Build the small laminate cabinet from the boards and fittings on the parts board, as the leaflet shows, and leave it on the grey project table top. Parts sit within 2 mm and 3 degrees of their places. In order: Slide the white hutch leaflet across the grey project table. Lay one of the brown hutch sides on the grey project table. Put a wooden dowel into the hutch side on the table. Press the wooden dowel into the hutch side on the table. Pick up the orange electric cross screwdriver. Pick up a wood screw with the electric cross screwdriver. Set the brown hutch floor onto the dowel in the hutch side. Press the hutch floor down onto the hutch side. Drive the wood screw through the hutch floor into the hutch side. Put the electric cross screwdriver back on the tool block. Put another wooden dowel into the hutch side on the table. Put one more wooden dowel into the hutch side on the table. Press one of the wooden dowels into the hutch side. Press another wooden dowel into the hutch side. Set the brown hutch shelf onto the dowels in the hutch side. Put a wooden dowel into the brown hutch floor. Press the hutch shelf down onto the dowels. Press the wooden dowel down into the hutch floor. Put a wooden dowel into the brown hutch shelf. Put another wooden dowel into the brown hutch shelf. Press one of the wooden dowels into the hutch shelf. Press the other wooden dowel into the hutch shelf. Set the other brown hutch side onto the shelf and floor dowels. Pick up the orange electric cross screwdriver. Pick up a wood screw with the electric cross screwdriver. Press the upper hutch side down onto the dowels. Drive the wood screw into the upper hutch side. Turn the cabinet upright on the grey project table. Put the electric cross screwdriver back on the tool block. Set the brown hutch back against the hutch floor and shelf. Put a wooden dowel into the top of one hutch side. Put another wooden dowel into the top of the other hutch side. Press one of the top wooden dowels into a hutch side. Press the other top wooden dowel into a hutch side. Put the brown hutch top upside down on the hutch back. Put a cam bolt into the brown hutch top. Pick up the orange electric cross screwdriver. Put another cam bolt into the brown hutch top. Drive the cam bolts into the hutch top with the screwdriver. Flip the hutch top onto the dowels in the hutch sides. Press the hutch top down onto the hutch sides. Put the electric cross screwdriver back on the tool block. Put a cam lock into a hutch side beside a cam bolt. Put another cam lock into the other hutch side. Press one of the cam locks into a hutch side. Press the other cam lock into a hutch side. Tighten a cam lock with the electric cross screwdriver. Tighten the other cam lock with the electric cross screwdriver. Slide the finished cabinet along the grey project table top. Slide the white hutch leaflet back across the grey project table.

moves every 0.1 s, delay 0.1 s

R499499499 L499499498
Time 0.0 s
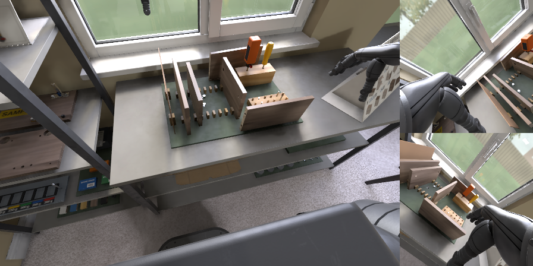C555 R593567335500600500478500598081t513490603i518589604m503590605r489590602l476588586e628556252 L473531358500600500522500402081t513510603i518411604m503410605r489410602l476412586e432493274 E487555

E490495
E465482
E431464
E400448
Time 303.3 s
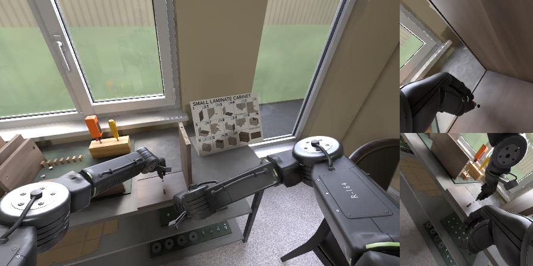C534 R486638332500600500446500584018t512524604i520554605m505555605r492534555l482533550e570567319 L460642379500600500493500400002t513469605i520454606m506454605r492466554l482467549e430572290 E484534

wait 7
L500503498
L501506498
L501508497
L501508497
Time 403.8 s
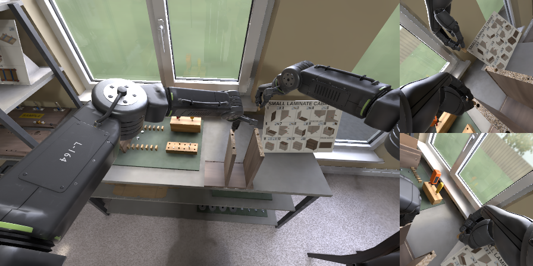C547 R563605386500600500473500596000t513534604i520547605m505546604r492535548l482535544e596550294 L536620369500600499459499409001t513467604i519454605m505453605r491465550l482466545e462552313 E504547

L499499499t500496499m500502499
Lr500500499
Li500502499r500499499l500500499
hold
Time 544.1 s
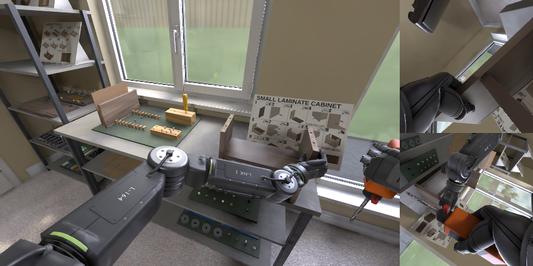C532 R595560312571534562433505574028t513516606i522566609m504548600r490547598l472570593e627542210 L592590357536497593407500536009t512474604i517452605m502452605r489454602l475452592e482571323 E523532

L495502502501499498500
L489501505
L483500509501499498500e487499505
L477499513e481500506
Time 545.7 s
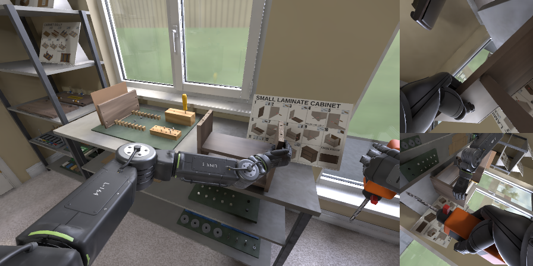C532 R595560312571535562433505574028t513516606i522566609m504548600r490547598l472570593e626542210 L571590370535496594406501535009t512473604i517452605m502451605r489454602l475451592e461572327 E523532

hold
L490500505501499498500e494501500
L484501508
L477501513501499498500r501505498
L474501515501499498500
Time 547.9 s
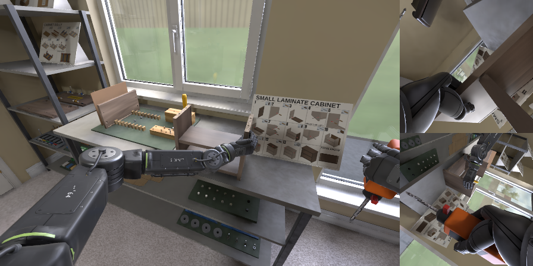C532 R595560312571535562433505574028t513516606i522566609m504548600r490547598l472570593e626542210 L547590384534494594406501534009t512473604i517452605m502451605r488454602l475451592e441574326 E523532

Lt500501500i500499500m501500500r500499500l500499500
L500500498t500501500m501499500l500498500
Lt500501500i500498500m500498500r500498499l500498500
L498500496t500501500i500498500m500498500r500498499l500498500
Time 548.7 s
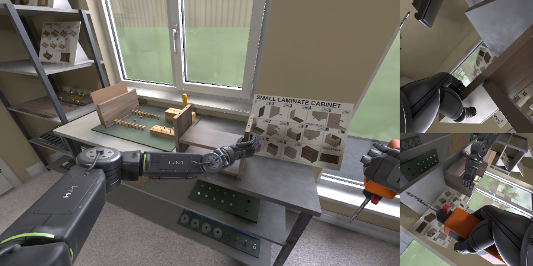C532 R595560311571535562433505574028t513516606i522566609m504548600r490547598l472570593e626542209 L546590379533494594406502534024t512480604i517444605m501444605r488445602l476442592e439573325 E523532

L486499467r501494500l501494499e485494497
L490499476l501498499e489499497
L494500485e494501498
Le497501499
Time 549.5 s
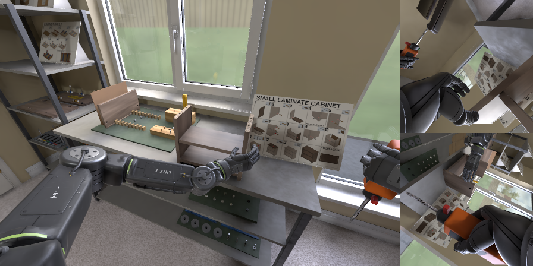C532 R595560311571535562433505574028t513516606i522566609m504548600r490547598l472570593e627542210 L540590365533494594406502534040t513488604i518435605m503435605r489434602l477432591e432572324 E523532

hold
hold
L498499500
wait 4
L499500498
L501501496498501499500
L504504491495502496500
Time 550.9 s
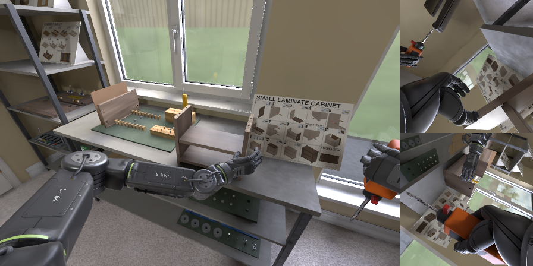C532 R595560311571535562433505574028t513516606i522566609m504548600r490547598l472570593e627542210 L542592361536500593407511536040t513488604i518435605m503435605r489434602l477432591e432576323 E523532

L509510465475505481500e501548481
L505508466473504479500e499553474
L498507469471502477500e495557467
L489506475470500475500e493559458
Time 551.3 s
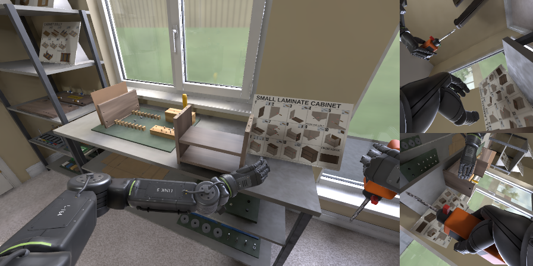C532 R595560311571535562433505574028t513516606i522566609m504548600r490547598l472570593e627542210 L546597350543518589414539534040t513488604i518434605m503435605r489434602l477432591e432591318 E523532

L480507481469498474500e489558450
L469508489469495474500e486554443
L459511495470491475500e484549436
L449514500472488476500e481543431
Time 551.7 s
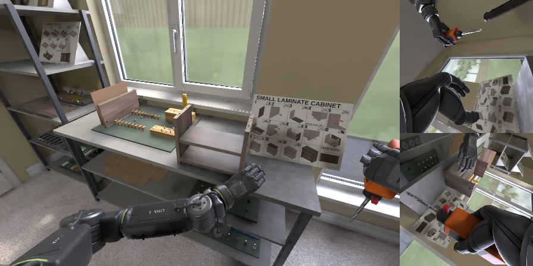C532 R595560311571535562433505574028t513516606i522566609m504548600r490547598l472570593e627542210 L542600343550535579429570513040t513488604i518434605m503435605r489434602l477432591e429609303 E523532

L442518503475486478500e480535428
L436521505478485481500e479527427
L432522505480484485500e480518429
L432522503483483488500e481511432
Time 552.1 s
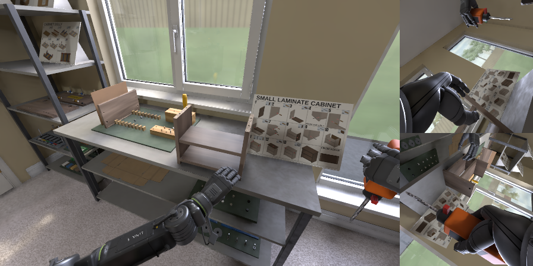C532 R595560312571535562433505574028t513516606i522566609m504548600r490547598l472570593e627542210 L524605343550547573450584480040t513488604i518434605m503435605r489434602l477432591e422621281 E523532

L435521500486484490500
L440519498489485493500
L448516497491488495500
L458512496494490497500
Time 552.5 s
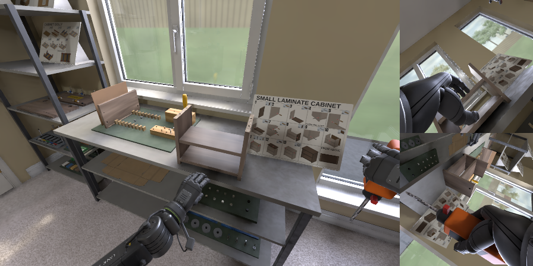C532 R595560312571535562433505574028t513516606i522566609m504548600r490547598l472570593e627542210 L503613344544554572466584458040t513488604i518434605m503435605r489434602l477432591e415623260 E523532

L470508496496493498500
L482505497498495499500
L491502499
hold
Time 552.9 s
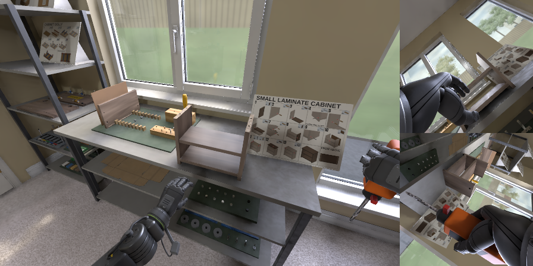C532 R595560312571535562433505574028t513516606i522566609m504548600r490547598l472570593e627542210 L491616343539557572473582450040t513488604i518434605m503435605r489434602l477432591e412622251 E523532

hold
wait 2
R499498499 L500498499
R499494499e500496500 L500495499e500497501
R499489499e500490500 L499490499e500491501
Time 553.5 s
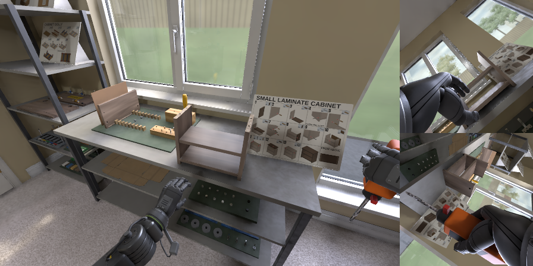C532 R595560312571535562433505574028t513516606i522566609m504548600r490547598l472570593e627542210 L490616343538557572473582449040t513488604i518434605m503435605r489434602l477432591e412622250 E523532

R499482499e500483500 L499483499e500483500
R499476499e500477500 L499476499e500477500
R499469499e500472500 L499470499e499473503
R499467499e500471500 L499468499e498472504
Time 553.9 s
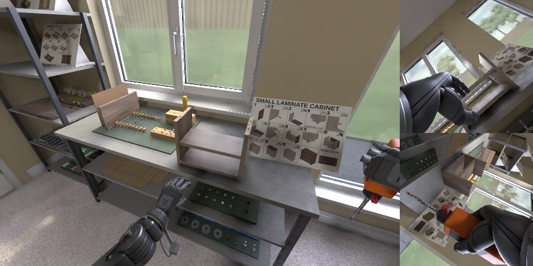C532 R595560312571535562433505574028t513516606i522566609m504548600r490547598l472570593e627542210 L490616343538557572473582449040t513488604i518434605m503435605r489434602l477432591e411621250 E523532

R499468499e500472500 L499469499e498472504
R499471499e500473500 L499471500e499473502
R499472499e500473500 L500472500e500473501
R499472499e500472500 L500472499e501473500
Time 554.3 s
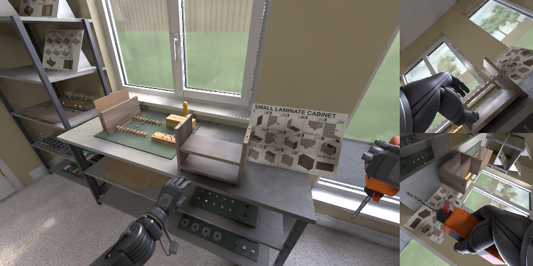C532 R595558312571535562433505574028t513516606i522566609m504548600r490547598l472570593e627541210 L490615343538558572473582449040t513488604i518434605m503435605r489434602l477432591e411621251 E523532

R499471498e500472500 L499472499e500473500
R499472498e500473500 L499473499e500473500
R499471499e500473500 L499473499e500473500
R499471499e500472501 L499472499e500473501
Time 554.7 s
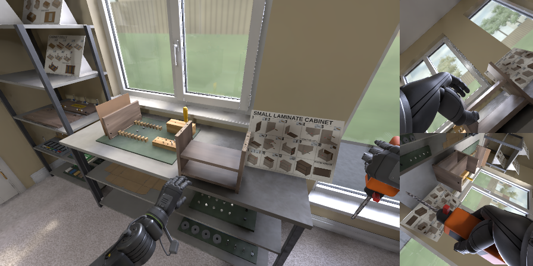C532 R595558312571535562433505574028t513516606i522566609m504548600r490547598l472570593e627541210 L490614343538557572473582449040t513488604i518434605m503435605r489434602l477432591e411621251 E523532

R499473499e500473501 L499473499e501474500
R498473499e500473501 L499474499e501474500
R498473499e500473501 L499474499e501474500
R499472499e500473501 L499473499e500474501
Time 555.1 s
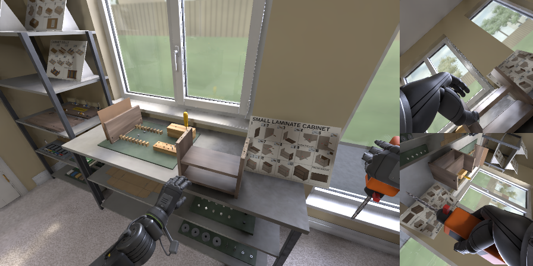C532 R595559312571535562433505574028t513516606i522566609m504548600r490547598l472570593e627541210 L490615343538558572473582449040t513488604i518434605m503435605r489434602l477432591e411621251 E523532

R499472499e500473500 L499473499e500474501
R499473499e500474500 L499474499e501474501
R499473499e500474500 L500474499e501474500
R499474498e500474500 L500475499e502474499
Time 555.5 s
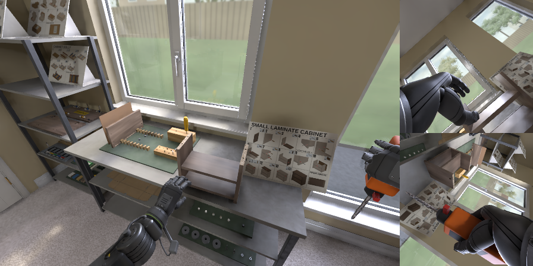C532 R595558312571535562433505574028t513516606i522566609m504548600r490547598l472570593e627541210 L490614343538558572473582449040t513488604i518434605m503435605r489434602l477432591e411621251 E523532

R499477498e500475500 L499478499e504475497
R499483498e500480501 L499483499e503480497
Le502488498
hold
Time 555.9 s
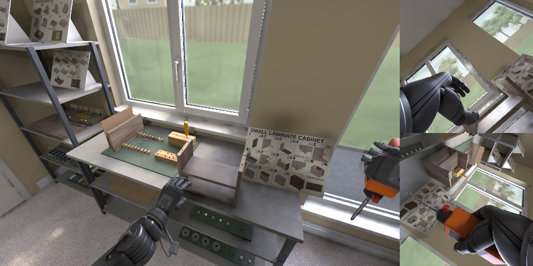C532 R595560312571535562433505574028t513516606i522566609m504548600r490547598l472570593e627541210 L490616343538557572473582449040t513488604i518434605m503435605r489434602l477432591e411621250 E523532

hold
hold
B500501500
B501504500
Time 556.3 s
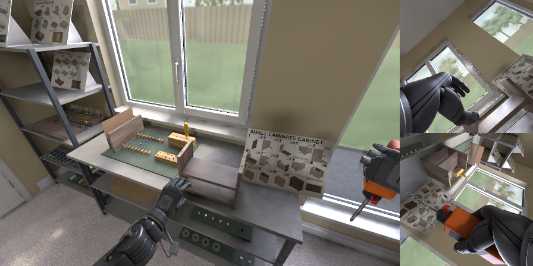C532 R595560312571535562433505574028t513516606i522566609m504548600r490547598l472570593e627542210 L490616343538558572473582449040t513488604i518434605m503435605r489434602l477432591e412622250 E523532

R498498499 B503508500
B506513500
B507519500
B509524500
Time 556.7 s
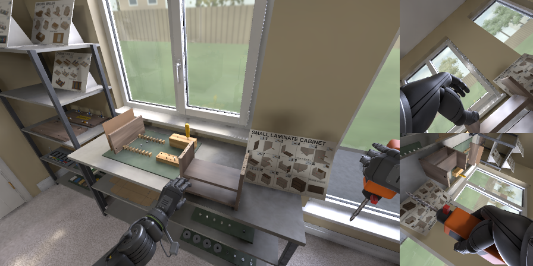C532 R595560312571535562433505574028t513516606i522566609m504548600r490547598l472570593e627542210 L490616343538557572473582449040t513488604i518434605m503435605r489434602l477432591e412622250 E523532

B511528500
B513532500
B514537500
B515541500
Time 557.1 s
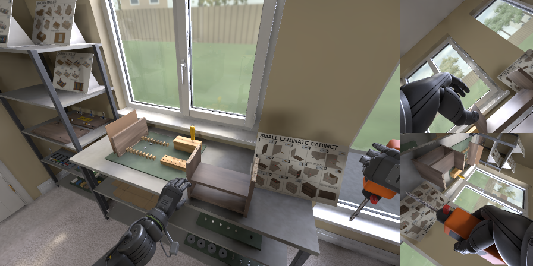C532 R595560312571535562433505574028t513516606i522566609m504548600r490547598l472570593e628542209 L490616343538557572473582449040t513488604i518434605m503435605r489434602l477432591e413622249 E523532

B517545500
B518549501
B520552501
B521555500
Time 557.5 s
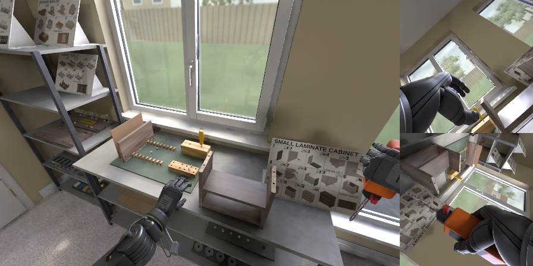C532 R595560312571535562433505574028t513516606i522566609m504548600r490547598l472570593e629542208 L490616343538557572473582449040t513488604i518434605m503435605r489434602l477432591e413622248 E523532

B522559500
B523562500
B524564500
B525566500
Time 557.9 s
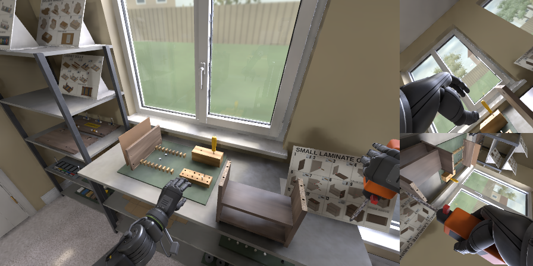C532 R595560312571535562433505574028t513516606i522566609m504548600r490547598l472570593e629542208 L490616343538557572473582449040t513488604i518434605m503435605r489434602l477432591e414622248 E523532

B526568500
B527570500
B527571500
B527572501
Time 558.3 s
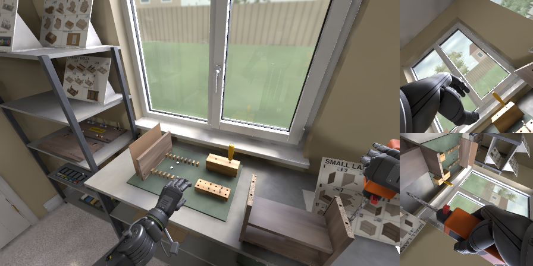C532 R595560312571535562433505574028t513516606i522566609m504548600r490547598l472570593e629542207 L490616343538558572473582449040t513488604i518434605m503435605r489434602l477432591e414622247 E523532

B528573501
B528573500
B528573500
B527572500
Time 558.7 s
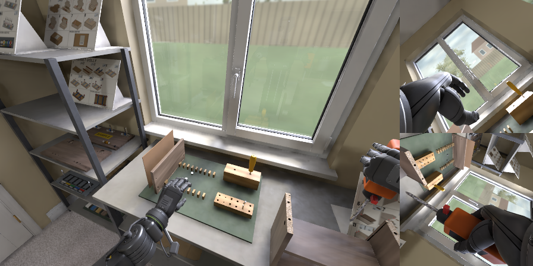C532 R595560312571535562433505574028t513516606i522566609m504548600r490547598l472570593e630542207 L490616343538557572473582449040t513488604i518434605m503435605r489434602l477432591e415622247 E523532

B527572500
B526570500
B526569500
B526567501
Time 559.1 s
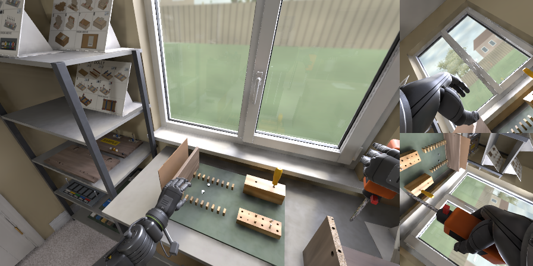C532 R595560312571535562433505574028t513516606i522566609m504548600r490547598l472570593e630542207 L490616343538557572473582449040t513488604i518434605m503435605r489434602l477432591e415622247 E523532

B525566501
B524563500
B523560500
B522557500
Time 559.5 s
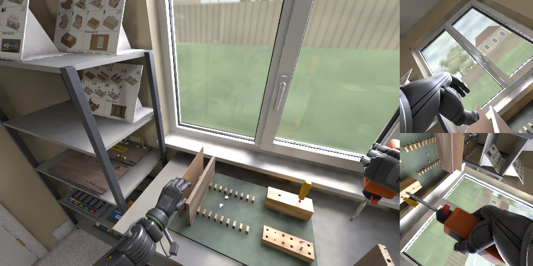C532 R595560312571535562433505574028t513516606i522566609m504548600r490547598l472570593e630542207 L490616343538558572473582449040t513488604i518434605m503435605r489434602l477432591e414622247 E523532

B520554500
B519551500
B518547500
B516543500
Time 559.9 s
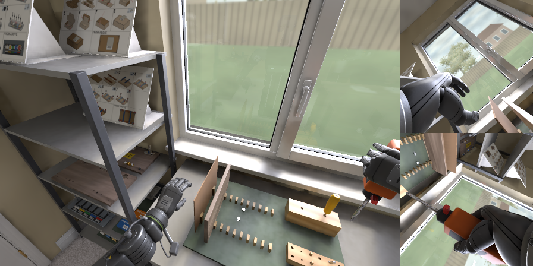C532 R595560312571535562433505574028t513516606i522566609m504548600r490547598l472570593e629542208 L490616343538557572473582449040t513488604i518434605m503435605r489434602l477432591e414622248 E523532

B515539500
B513535500
B511530500
B509525500
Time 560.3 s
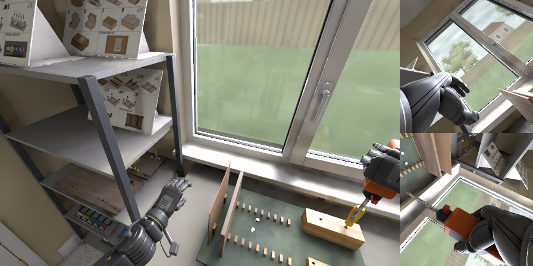C532 R595560311571535562433505574028t513516606i522566609m504548600r490547598l472570593e628542208 L490616343538558572473582449040t513488604i518434605m503435605r489434602l477432591e413621248 E523532

B508521500
B506516500
B505511500
B503506500
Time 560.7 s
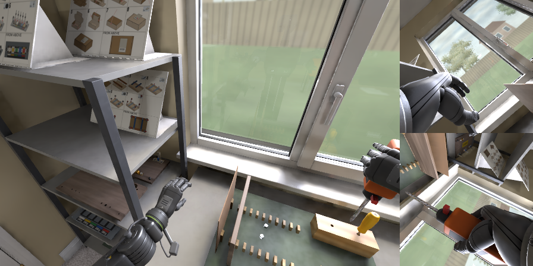C532 R595560311571535562433505574028t513516606i522566609m504548600r490547598l472570593e628542209 L490616343538558572473582449040t513488604i518434605m503435605r489434602l477432591e412621249 E523532

hold
hold
hold
hold
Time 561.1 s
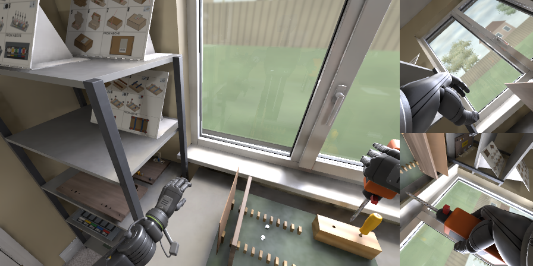C532 R595560312571535562433505574028t513516606i522566609m504548600r490547598l472570593e627542210 L490616343538557572473582449040t513488604i518434605m503435605r489434602l477432591e411622250 E523532

hold
hold
E493502
E470509
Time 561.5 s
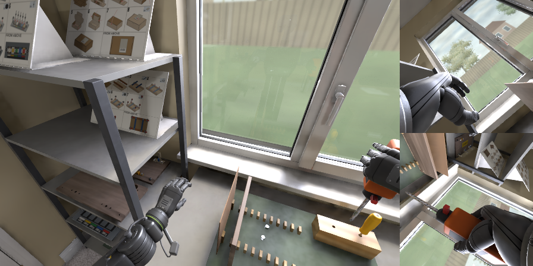C532 R595560312571535562433505574028t513516606i522566609m504548600r490547598l472570593e627542210 L490616343538558572473582449040t513488604i518434605m503435605r489434602l477432591e412622250 E523532

E439519
E410529
E396533
E404531
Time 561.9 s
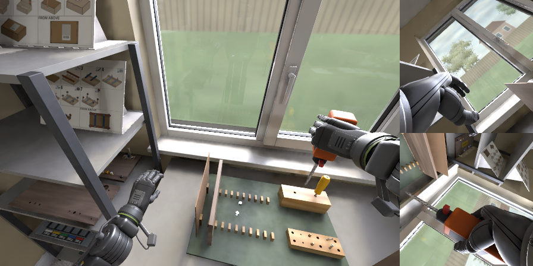C537 R571558333553535577417505555028t513516606i522566609m504548600r490547598l472570593e627540243 L462614337519557580487582444040t513488604i518434605m503435605r489434602l477432591e409620227 E508537

E431522
hold
hold
hold
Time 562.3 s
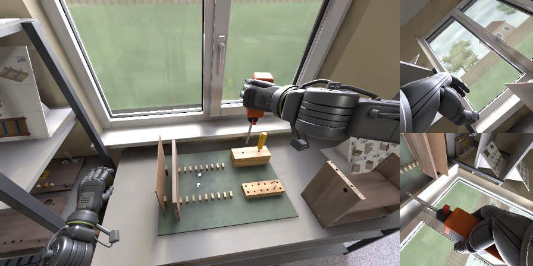C542 R538556350529535589404505529028t513516606i522566609m504548600r490547598l472570593e618538279 L432613322495557582503582443040t513488604i518434605m503435605r489434602l477432591e413618202 E492542

hold
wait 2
R504514511500499500500
R508530524500498500500
R512543534
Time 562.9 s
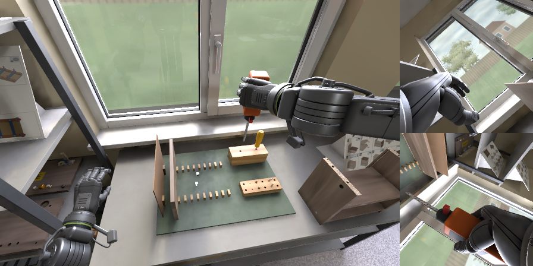C542 R537557351528534590404505528028t513516606i522566609m504548600r490547598l472570593e617538280 L431612321495557582504582443040t513488604i518434605m503435605r489434602l477432591e413618201 E491542

R513548537500497500500
R513549537
R513549536500497501500
R513548536499497501500
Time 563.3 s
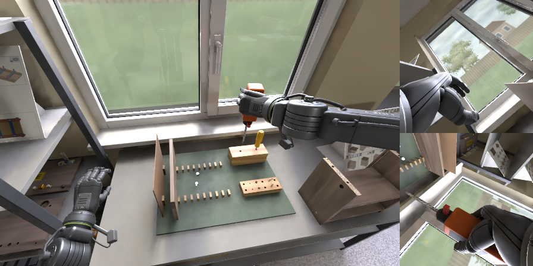C542 R541572363525534590403505525028t513516606i522566609m504548600r490547598l472570593e617545282 L431612321495558582504582443040t513488604i518434605m503435605r489434602l477432591e413618201 E491542

R513548536499497500500e492515514
R513548537499497500500e489517517
R513549537500497500500e488520518
R512549537500497500500
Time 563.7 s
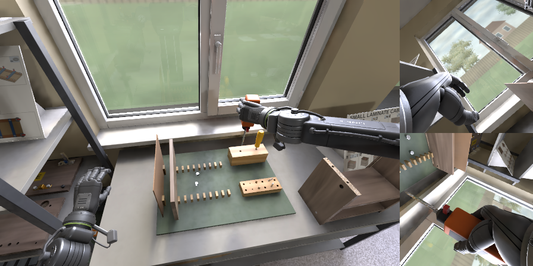C542 R546588376522535591403504522028t513516606i522566609m504548600r490547598l472570593e615550287 L431612321495558582504582443040t513488604i518434605m503435605r489434602l477432591e413618201 E491542

R512548537500496500500
R512548537
R513547536500497501500
R512543532
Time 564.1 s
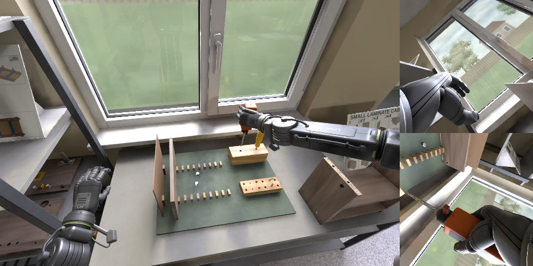C542 R550604389519535592402504519028t513516606i522566609m504548600r490547598l472570593e610559293 L431612321495557582504582443040t513488604i518434605m503435605r489434602l477432591e413617201 E491542

R511538527500498500500
R508529520
R505521514499499500500
R503511507
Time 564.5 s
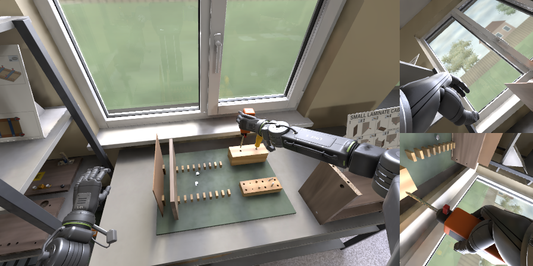C543 R553617399516535592401504516028t513516606i522566609m504548600r490547598l472570593e604572296 L431612321495558582504582443040t513488604i518434605m503435605r489434602l477432591e413617201 E491542

R502505503
hold
hold
hold
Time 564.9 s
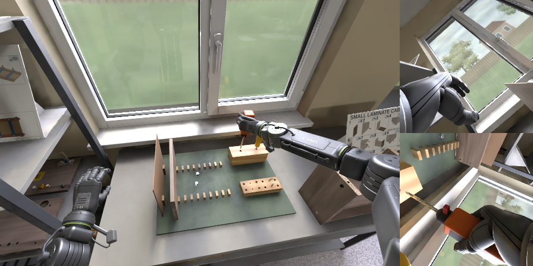C542 R554621402516536592401504516028t513516606i522566609m504548600r490547598l472570593e602576296 L431612321495557582504582443040t513488604i518434605m503435605r489434602l477432591e413617201 E491542

hold
hold
R499498499
R498498499
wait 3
